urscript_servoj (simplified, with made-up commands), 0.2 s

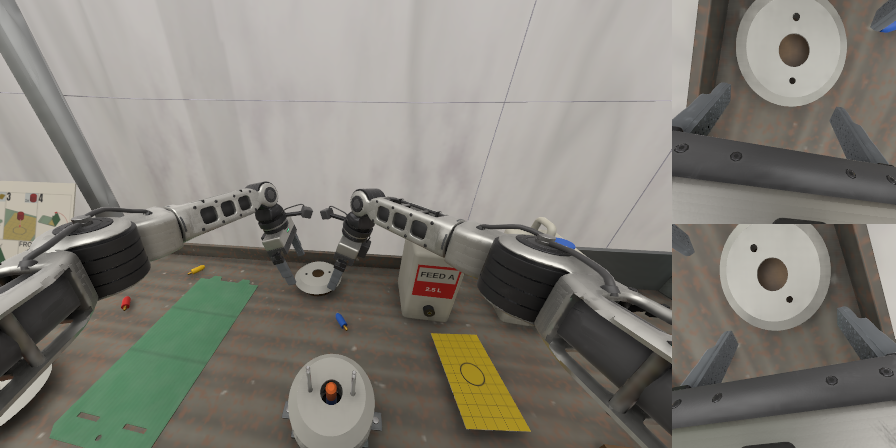R joints 83 1 -85 41 93 -74 -38, 593 27 68, 7 29 -95, 97 -23 0, 110. L joints 86 21 -92 46 106 -78 -67, 605 145 68, 1 -31 -95, -100 -1 0, 110. Torso joints 409. Base. Camera 131 6 459, 87 5 -48, 6 -100 0
right: servoj([1.4538, 0.0126, -1.4840, 0.7207, 1.6149, -1.2912, -0.6661])
right: rq_move(0)
left: servoj([1.5014, 0.3688, -1.6031, 0.7979, 1.8517, -1.3530, -1.1710])
left: rq_move(0)
set_torso([0.409])
set_base([0.000, 0.000, 0.0000])

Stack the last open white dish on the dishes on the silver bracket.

right: servoj([1.4424, 0.0205, -1.4852, 0.7296, 1.6096, -1.2825, -0.6665])
right: rq_move(63)
left: servoj([1.4900, 0.3692, -1.6020, 0.7913, 1.8486, -1.3460, -1.1803])
left: rq_move(63)
set_base([0.000, 0.000, -0.0001])
